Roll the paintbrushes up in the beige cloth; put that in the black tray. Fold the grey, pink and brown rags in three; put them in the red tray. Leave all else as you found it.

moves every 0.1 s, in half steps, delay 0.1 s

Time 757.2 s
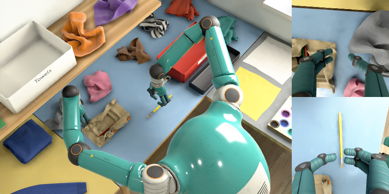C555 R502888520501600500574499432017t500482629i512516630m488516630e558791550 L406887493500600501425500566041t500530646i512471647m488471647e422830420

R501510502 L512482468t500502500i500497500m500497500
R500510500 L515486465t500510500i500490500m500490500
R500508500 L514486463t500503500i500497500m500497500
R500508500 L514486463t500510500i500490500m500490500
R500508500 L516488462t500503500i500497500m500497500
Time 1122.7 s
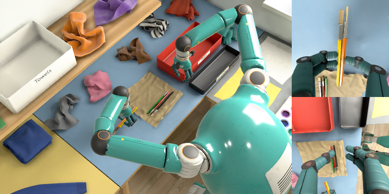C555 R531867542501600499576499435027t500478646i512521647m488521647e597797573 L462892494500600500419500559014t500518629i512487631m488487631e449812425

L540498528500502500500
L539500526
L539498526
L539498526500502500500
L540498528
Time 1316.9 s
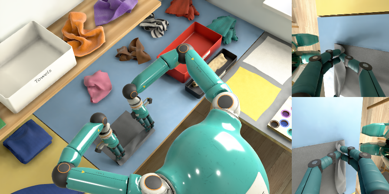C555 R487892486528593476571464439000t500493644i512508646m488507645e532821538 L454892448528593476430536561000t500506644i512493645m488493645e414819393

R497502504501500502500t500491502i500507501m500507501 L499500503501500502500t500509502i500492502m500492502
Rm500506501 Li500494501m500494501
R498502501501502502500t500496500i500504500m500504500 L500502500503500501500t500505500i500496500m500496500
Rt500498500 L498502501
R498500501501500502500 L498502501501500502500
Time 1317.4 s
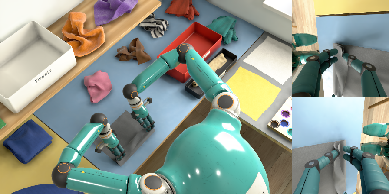C555 R487892486526594477571465438014t500484645i512515646m488515647e532821539 L453893448527594478429535562014t500516645i512485647m488485647e414819393

Li500499500
hold
hold
R496500502502500504500 L498500501501500502500
R496502505505500504500t500499500m500501500 L496500505505500504500i500499500m500499500
R492502507506500506500 L490502508507498508500
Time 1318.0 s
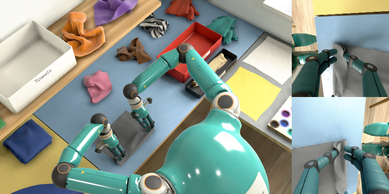C555 R486892487524595478571467438016t500483645i512516646m488516647e533821539 L453893448525594478429533562016t500517645i512484647m488484647e414818393

R489504508508500510500i500501500 L489502508508498510500
R488504511508500511500 L488502511508500510500e501490502
R488504511509500509500 L488502511508500510500e501490502
R490502510509500509500 L488504511508500510500e500490496
R489502508508500510500 L487504509509500509500e501496497
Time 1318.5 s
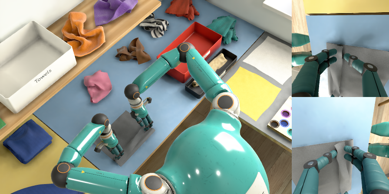C555 R483893490516598486574479436017t500482645i512517647m488517647e533819539 L449894451516598486426521564017t500517645i512483647m488483647e414816393

R488504511507500508500 L488504511507500508500
R488506511506500506500 L487504509506500506500
R485500510506500506500 L486500512506500506500
R487502509506500506500 L488502511506500506500
R488502511506500506500 L488502511506500506500
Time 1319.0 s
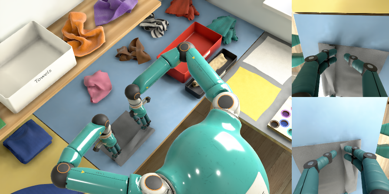C555 R479894493510599491575486435017t500482645i512517647m488517647e533819539 L446895454511599491425514565017t500517645i512483647m488483647e414816393

R488502511505500504500 L488502511506500506500
R488502511503500505500 L487500509503500505500
R488500511503500505500 L487500509502500504500
R488500511505500504500 L488500511504500503500
R486500512 L488500511505500504500
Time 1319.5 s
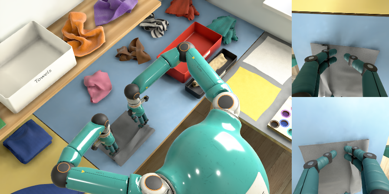C555 R476894496505600495575492435017t500482645i512517647m488517647e533818539 L442895457506600495424508565017t500517645i512483647m488483647e414816393

R486500512502500504500 L488500511
R488500511502500504500t500499500m500501500 L488500511502500504500t500501500i500499500m500499500
R488498511504500503500 L488498511502500504500
R489494508t500498500i500502500m500502500 L488494511t500502500i500498500m500498500
R489490508501500502500 L490490510
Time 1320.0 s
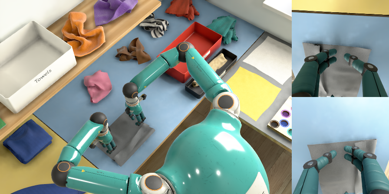C555 R472894499503600498576496435019t500481645i512517647m488518647e532818538 L439894460503600497424504565019t500518645i512482647m488483647e414816394

R489490508t500498500i500503500m500502500e499486498 L490488508t500503500i500498500m500498500
R490488510e499486498 L490488508t500502500m500498500
R490488508t500498500i500502500m500502500 L489488508t500502500i500498500m500498500
R490488508m500502500 L490488510m500498500
R490488508t500497500i500502500m500503500 L491488509t500502500i500497500m500498500
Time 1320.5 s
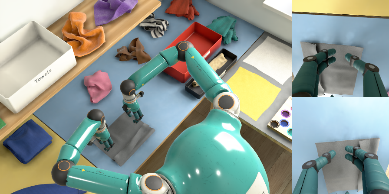C555 R470891501503600497576496435024t500479645i512520647m488520647e531816538 L436891463503600497424504565024t500521645i512480647m488480647e414815395

R491488509t500498500m500502500 L490490508i500498500m500498500
R491488509t500498500i500502500m500502500 L490490508t500503500i500497500m500497500
R489488508i500502500 L490488508m500498500
R489488508t500498500i500502500m500502500 L490488508t500502500i500498500m500498500
R490488508i500502500 L489488508
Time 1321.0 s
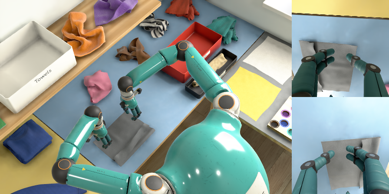C555 R467888504503600497576496435029t500476646i512523647m488523647e531815537 L434888465503600497424504565030t500524645i512477647m488477647e415814396

R490488508t500497500i500502500m500503500 L490486510t500502500i500498500m500498500
R490488508t500498500i500502500m500502500 L491486509
R490488508i500502500m500502500 L492488507t500502500i500498500m500498500
R492490507t500499500 L494492506
R496494505 L494494506
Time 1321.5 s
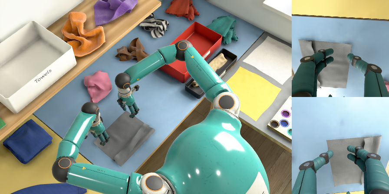C555 R464885506502600498576497435035t500473646i512526647m488526647e530813536 L431885467503600497424504565035t500527645i512474647m488475647e415813397

hold
R498498501
hold
R500500500
hold
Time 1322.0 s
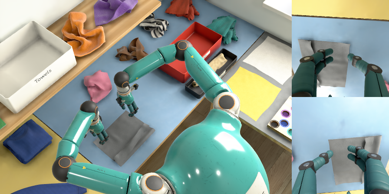C555 R464884506503600498576497435036t500473646i512526647m488526647e530813536 L431885468503600497424504565036t500527645i512474647m488474647e415813397

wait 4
R506504494 L507502496501500502500
R512508489t500501500i500499500m500499500 L515506490t500499500i500501499
R520512482501500502500 L521512484
R524516478 L528514480503500501500i500501500m500501500
R527518474 L531516478e499494489
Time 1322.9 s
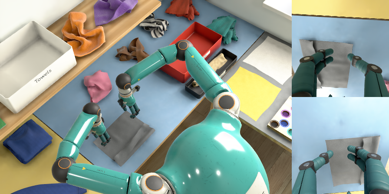C555 R467886503502600498576497435035t500474646i512525647m488525647e531814537 L434886465502600498424503565035t500526645i512475646m488474647e415813395

R527516474i500499500 L530516479e499498494
R526516477501500502500e504502503 L531516481e499504494
R522518479 L529518482501500502500
R515520482 L520520487
R514530488 L514530488
